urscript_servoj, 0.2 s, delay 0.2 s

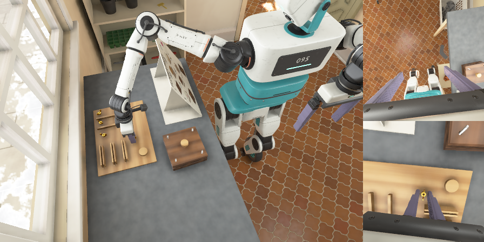R joints 61 127 -105 96 -73 51 -127, 69 -666 843, 0 0 -100, 100 -4 0, 25. L joints 122 3 -87 82 -59 98 -97, 369 -56 1165, 0 0 -100, 0 -100 0, 128. Torso joints 382. Base. Camera 650 -576 1769, -55 14 -83, 26 97 -1
servoj([1.0671, 2.2139, -1.8320, 1.6716, -1.2741, 0.8987, -2.2169]) # right
rq_move(206) # right
servoj([2.1265, 0.0443, -1.5199, 1.4309, -1.0263, 1.7104, -1.7004]) # left
rq_move(0) # left
set_torso([0.382])
set_base([0.000, 0.000, 0.0000])

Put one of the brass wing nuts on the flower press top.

servoj([1.0600, 2.2254, -1.8135, 1.6791, -1.2711, 0.9120, -2.2179]) # right
rq_move(255) # right
servoj([2.1265, 0.0450, -1.5199, 1.4319, -1.0263, 1.7100, -1.7001]) # left
set_base([0.000, 0.000, -0.0002])
